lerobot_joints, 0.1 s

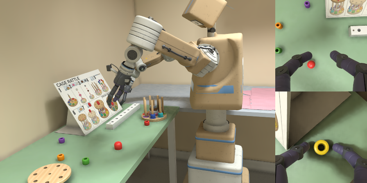R joints 92 9 -130 40 -25 28 -168, 643 -158 20, 38 37 -85, 71 -71 0, 42, tips 0 -30 146, 0 29 147. L joints 138 57 -117 136 -75 -3 -104, 403 332 201, 50 0 -87, 0 -100 0, 32, tips 0 25 146, 0 -24 147. Torso joints 447. Base. Camera -118 1246 495, 39 -89 -24, -92 -38 -7
{"right_j1.pos": 91.7, "right_j2.pos": 8.9, "right_j3.pos": -129.9, "right_j4.pos": 39.6, "right_j5.pos": -24.7, "right_j6.pos": 27.6, "right_j7.pos": -168.5, "right_grip.pos": 33, "right_thumb_x.pos": 0.0, "right_thumb_y.pos": -29.5, "right_thumb_z.pos": 145.7, "right_index_x.pos": 0.0, "right_index_y.pos": 29.1, "right_index_z.pos": 146.5, "left_j1.pos": 138.5, "left_j2.pos": 57.0, "left_j3.pos": -116.9, "left_j4.pos": 135.7, "left_j5.pos": -74.6, "left_j6.pos": -3.2, "left_j7.pos": -103.6, "left_grip.pos": 26, "left_thumb_x.pos": 0.0, "left_thumb_y.pos": 24.6, "left_thumb_z.pos": 145.7, "left_index_x.pos": 0.0, "left_index_y.pos": -24.3, "left_index_z.pos": 146.6, "t1.pos": 446.6, "forward.pos": 0.0, "left.pos": 0.0, "turn_left.pos": 0.0}

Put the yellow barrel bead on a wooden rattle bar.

{"right_j1.pos": 91.7, "right_j2.pos": 9.0, "right_j3.pos": -129.9, "right_j4.pos": 39.7, "right_j5.pos": -24.8, "right_j6.pos": 27.6, "right_j7.pos": -168.5, "right_grip.pos": 20, "right_thumb_x.pos": 0.0, "right_thumb_y.pos": -18.5, "right_thumb_z.pos": 145.8, "right_index_x.pos": 0.0, "right_index_y.pos": 17.1, "right_index_z.pos": 146.5, "left_j1.pos": 138.5, "left_j2.pos": 57.0, "left_j3.pos": -116.9, "left_j4.pos": 135.7, "left_j5.pos": -74.6, "left_j6.pos": -3.2, "left_j7.pos": -103.6, "left_grip.pos": 26, "left_thumb_x.pos": 0.0, "left_thumb_y.pos": 24.7, "left_thumb_z.pos": 145.7, "left_index_x.pos": 0.0, "left_index_y.pos": -24.1, "left_index_z.pos": 146.6, "t1.pos": 446.6, "forward.pos": 0.1, "left.pos": -0.1, "turn_left.pos": 0.0}
